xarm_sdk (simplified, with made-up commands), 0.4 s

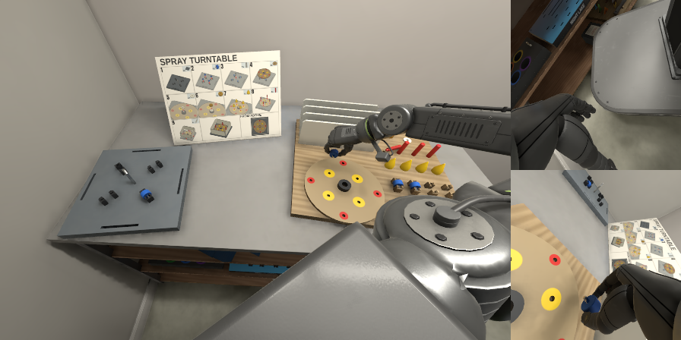R 350 -481 915, 15 -21 -97, 78 62 -2, 12, tips 13 22 104, 12 56 105, 6 38 52, -9 35 47, -18 35 43. L 110 257 432, -30 35 -89, -57 68 47, 81, tips 13 10 103, 18 -89 104, 3 -90 105, -11 -90 102, -24 -88 86. Base. Head -32 52. Camera 114 -41 1378, 52 -33 -79, -53 -85 0
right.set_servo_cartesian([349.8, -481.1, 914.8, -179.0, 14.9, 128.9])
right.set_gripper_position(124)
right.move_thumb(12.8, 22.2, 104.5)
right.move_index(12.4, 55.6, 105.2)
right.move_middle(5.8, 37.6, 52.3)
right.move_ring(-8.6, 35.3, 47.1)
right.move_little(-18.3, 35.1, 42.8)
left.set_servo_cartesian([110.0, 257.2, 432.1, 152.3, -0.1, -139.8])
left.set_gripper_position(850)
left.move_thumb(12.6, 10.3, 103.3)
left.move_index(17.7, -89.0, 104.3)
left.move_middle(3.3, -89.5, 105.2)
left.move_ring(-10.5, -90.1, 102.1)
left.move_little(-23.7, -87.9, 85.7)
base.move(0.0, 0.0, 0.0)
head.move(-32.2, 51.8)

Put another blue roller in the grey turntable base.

right.set_servo_cartesian([431.6, -390.1, 914.3, -179.6, 15.1, 124.8])
right.set_gripper_position(0)
right.move_thumb(13.6, 34.3, 101.4)
right.move_index(14.2, 43.4, 101.9)
right.move_middle(5.7, 37.6, 52.2)
right.move_ring(-8.7, 35.5, 46.8)
right.move_little(-18.0, 35.2, 43.0)
left.set_servo_cartesian([110.2, 257.2, 432.0, 152.3, -0.1, -139.8])
